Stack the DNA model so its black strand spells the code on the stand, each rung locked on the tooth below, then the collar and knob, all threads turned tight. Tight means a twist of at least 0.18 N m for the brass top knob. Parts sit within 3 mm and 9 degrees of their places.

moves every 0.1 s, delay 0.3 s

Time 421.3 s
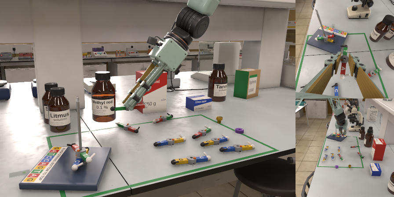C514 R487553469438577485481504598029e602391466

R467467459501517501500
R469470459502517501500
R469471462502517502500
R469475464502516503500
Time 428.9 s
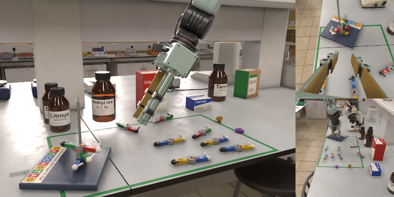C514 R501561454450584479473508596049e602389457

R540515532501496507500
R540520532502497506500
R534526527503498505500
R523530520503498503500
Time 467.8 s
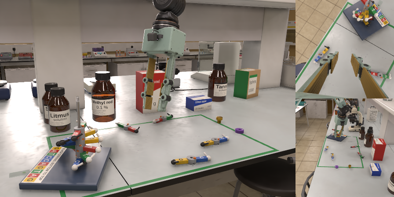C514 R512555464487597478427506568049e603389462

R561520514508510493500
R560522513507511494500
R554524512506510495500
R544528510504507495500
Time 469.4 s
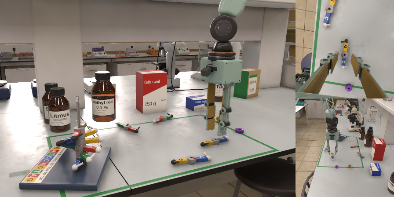C514 R565580476499600500454500589049e608386464

R500511500
R500507500
R501504500
R500502500
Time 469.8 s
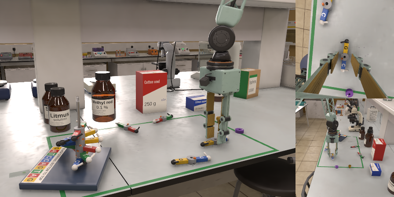C514 R565587476501600500454500589049e601391466

hold
hold
R500500500500500500460
R500500500500500500460
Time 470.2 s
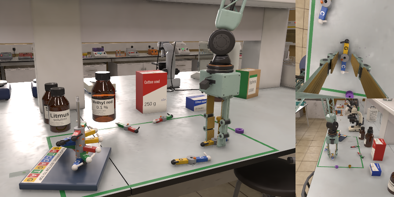C514 R565590476500600500454500589049e600393466

R500500500500500500460
R500500500500500500464
hold
hold
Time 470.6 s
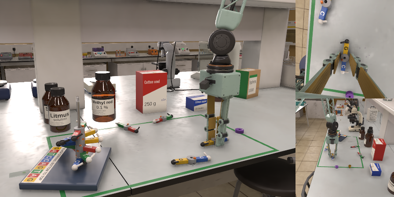C514 R565590476500600500454500589030e600393466

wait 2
R498490499500499501500
R493478497500497502500
R482467492500492502500
R470463487500486501500
R458463483500481499500
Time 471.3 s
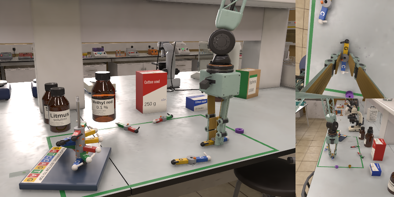C514 R564589476500600500453500589029e601392466

R451465480500478499500
R447468478500477499500
R447469477499476500500
R446470477499476501500
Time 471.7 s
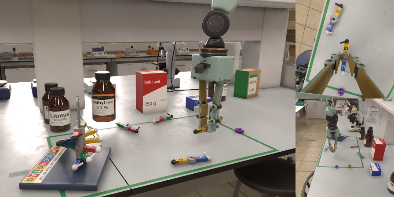C514 R553574472498600500438499579029e607384459

R446472477499476501500
R446473476499476501500
R445474476499475501500
R445475476499475501500
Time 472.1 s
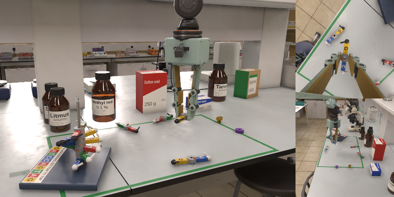C514 R532560462501600500415500553029e605385450

R445475476499475501500
R444475476499475501500
R443476476499475502500
R444478475499476502500
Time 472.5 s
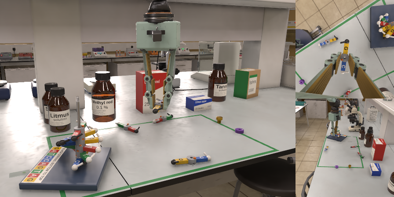C514 R509549453502600500402502521029e599390444

R444478475499476502500
R443479475499475502500
R444482475499476502500
R449488477499479502500
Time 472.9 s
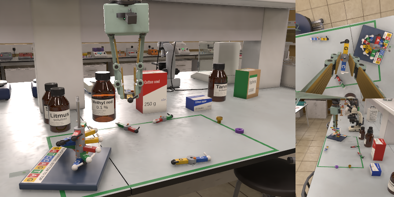C514 R486538443503600500401503485029e589399439

R456495480499483503500
R468503486499489503500
R480507491499495503500
R490507496
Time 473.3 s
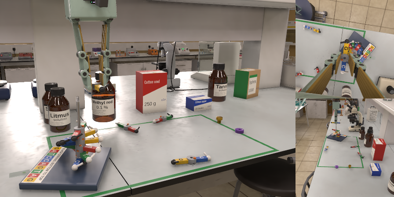C514 R464530433503600500412503453029e576415433

hold
hold
R500500500500499500500
hold
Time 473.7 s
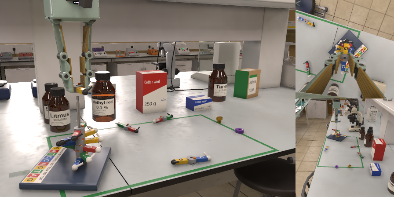C514 R455531428501600500417501444029e570424431

hold
R500503499
R500505499500501500500
R500507500
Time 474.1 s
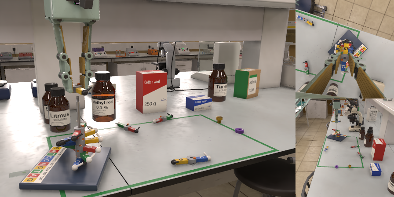C514 R454531428500600500417500444029e570424431

R501506500
R501507500
R500508500
R499509500
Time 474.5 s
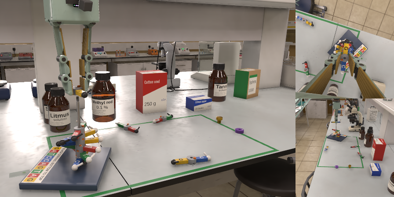C514 R454533428500600500417500444029e570425431

R500509500
R500509500
R500508500
R500508500
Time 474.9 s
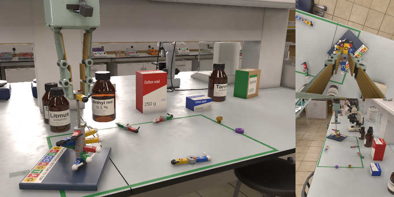C514 R454536428500600500417500444029e570425431

R500507500
R500507500
hold
hold
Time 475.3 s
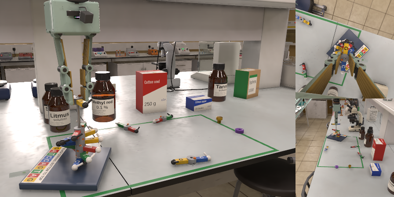C514 R455539428500600500417500444029e569426431

R500502500
R500498499
hold
R500499499
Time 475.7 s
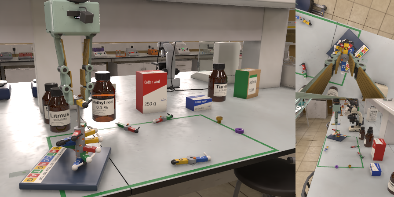C514 R455539428500600500417500444029e569426431

R500504500
R500507500
R500506500
hold
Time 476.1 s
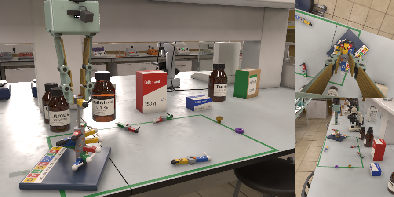C514 R455539428500600500417500444029e569426431

hold
R499502500
R499498501
hold
R499499501
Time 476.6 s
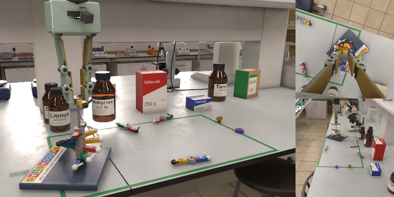C514 R455539428500600500417500444029e569426431

R499504500
R499507500
R499506500
hold
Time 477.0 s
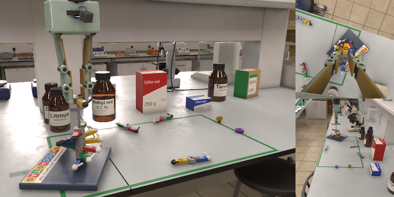C514 R454539428500600500417500444029e569426431

hold
R500501499
R500498499
hold
R500499499
R500504499
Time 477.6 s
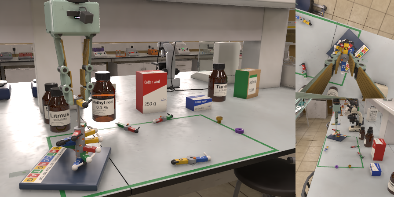C514 R454540428500600500417500444029e569426431

R500507499
R500506499
hold
hold
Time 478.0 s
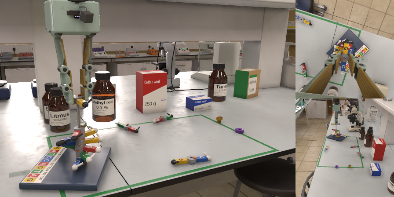C514 R455539428500600500417500444029e569426431

R499501500
R499497501
hold
R499499500
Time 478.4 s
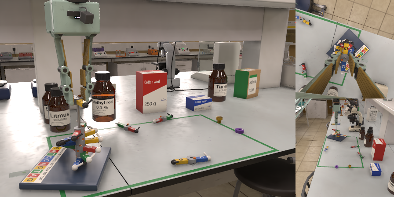C514 R455540428500600500417500444029e569426431

R499504500
R499507500
R499507500
hold
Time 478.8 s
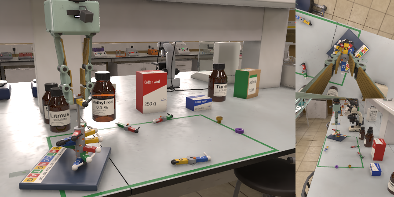C514 R454539428500600500417500444029e569426431

hold
R500501499
R500497499
hold
R500499499
R500505499
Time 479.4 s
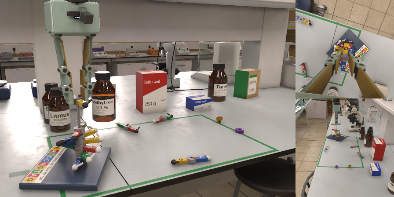C514 R454540428500600500417500444029e569426431

R500507499
R500506499
hold
hold
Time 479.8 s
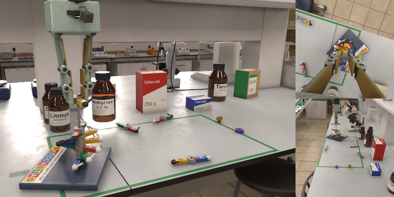C514 R455539428500600500417500444029e569426431

R499501500
R499497501
hold
R499499501
R499504500
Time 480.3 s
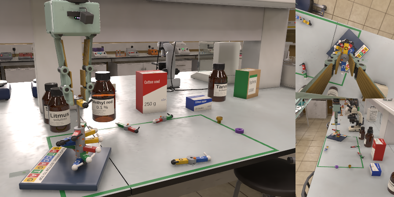C514 R455540428500600500417500444029e569426431

R499507500
R499506500
hold
hold
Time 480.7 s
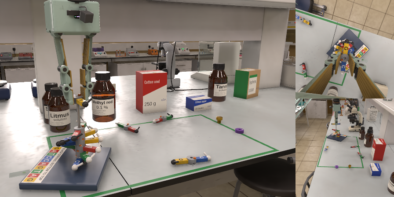C514 R454539428500600500417500444029e569426431

R500500499
R500497498
hold
R500499499
R500504499
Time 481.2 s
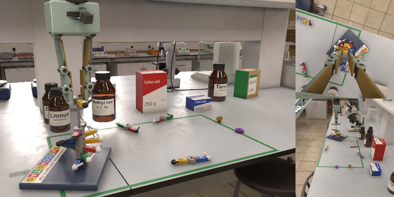C514 R454540428500600500417500444029e569426431

R500507499
hold
R500505499
hold
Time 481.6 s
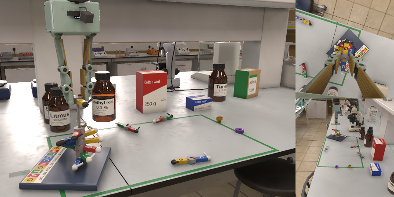C514 R455540428500600500417500444029e569426431

hold
R500501500
R500497501
hold
R500500500
R500506500
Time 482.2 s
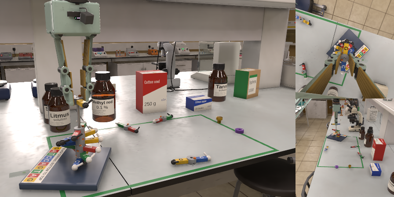C514 R455540428500600500417500444029e569426431

R500508500
R501506500
hold
hold
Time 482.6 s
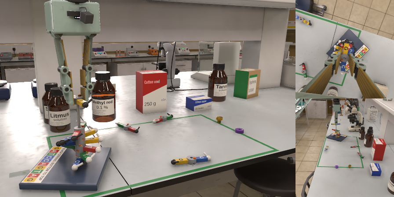C514 R455540428500600500417500444029e569426431

R500502501
R500498501
R500497500
hold
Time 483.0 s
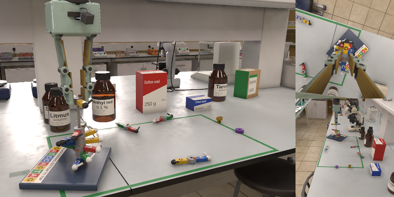C514 R455540428500600500417500444029e569426431

hold
hold
R501500501
R501501501
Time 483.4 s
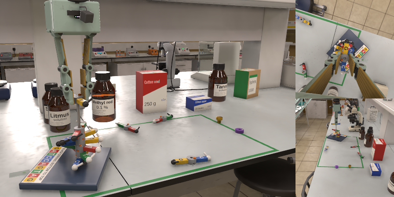C514 R455539428500600500417500444029e569426431

R500502501
R500503500
R500504500
R500504500
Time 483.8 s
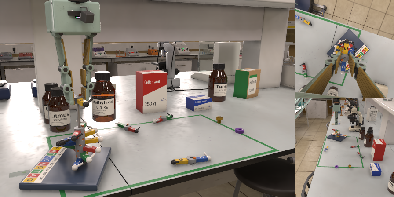C514 R455539428500600500417500444029e569426431

R500505500
hold
hold
R500503500
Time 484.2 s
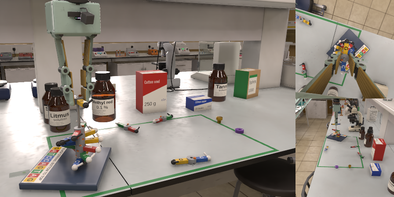C514 R455540428500600500417500444029e569426431

R500502500
R500502499
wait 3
R500504499
R500505500
hold
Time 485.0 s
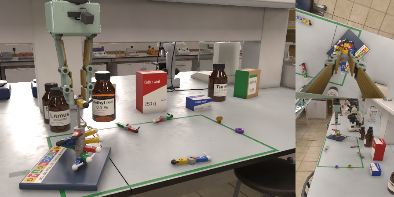C514 R455540428500600500417500444029e569426431

hold
hold
hold
R500507500
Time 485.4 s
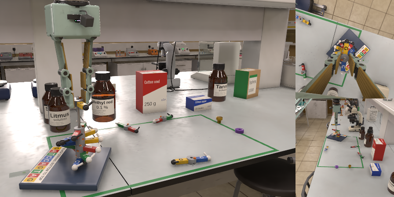C514 R455541428500600500417500444029e569427431

R500514500
R499524500
R499528500
R500527500
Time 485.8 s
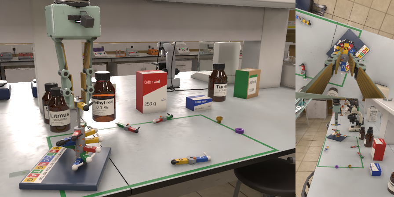C514 R455543428500600500417500444029e569427431

R501522500
R500514500
R500510500
R500506500
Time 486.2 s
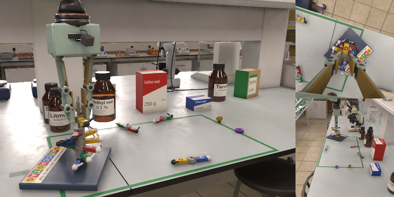C514 R455554428501600500417500444029e566431431

R500504500
hold
R500502500
hold
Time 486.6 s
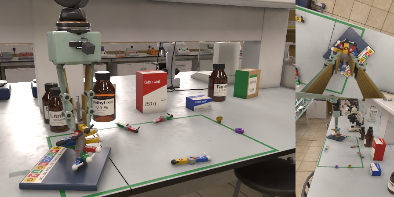C514 R455558428500600500417500444029e566432431

hold
R500502500500500500520
hold
hold
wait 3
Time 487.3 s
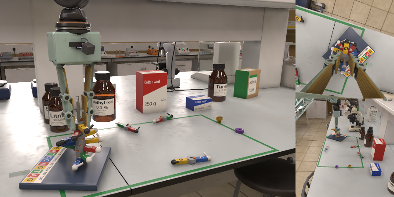C514 R455558428500600500417500444032e565433431

R499495502500500501500
R496486507500501502500
R491477516498503503500
R486471527496505504500
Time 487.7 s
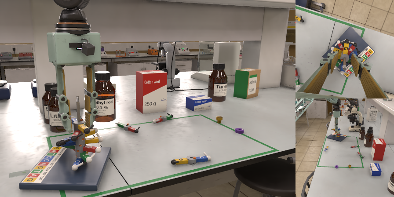C514 R455558428500600500417500444049e565433431

R487472539494507504500
R493475547493510504500
R506484552491511503500
R522494552489512501500
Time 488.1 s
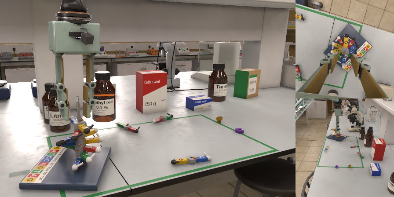C514 R451550434496600498415495448049e567429436

R535503549489513500500
R543510544489513499500
R546513541489513498500
R547514542489514497500
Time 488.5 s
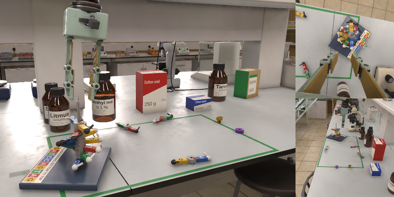C514 R453543455491599487408487462049e572423452

R545515542488515497500
R544514543488517497500
R542513546488519498500
R540513547488520499500
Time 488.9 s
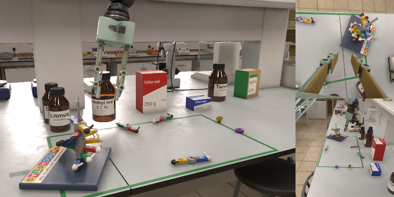C514 R472548473488596473403483484049e583412468

R539513549488521499500
R537514549488521499500
R537513549488522500500
R537514550489522500500
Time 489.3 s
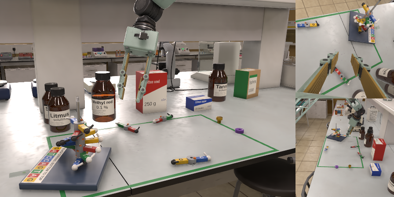C514 R489554491479590461402483514049e593407486

R536515550491522500500
R535516550492522500500
R534519549493522499500
R532521550493521499500
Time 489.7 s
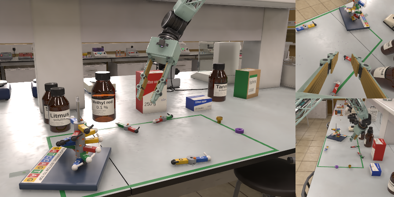C514 R505559512465582455412488547049e604406504

R527524543494518499500
R520527535496514498500
R512527522498509498500
R503522510499504498500
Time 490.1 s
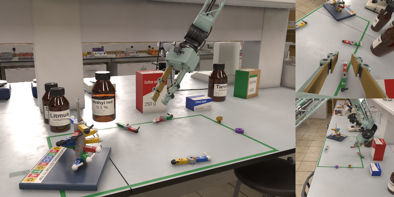C514 R519567533450576459432495573049e614408520

R499514502
R498506500
hold
hold
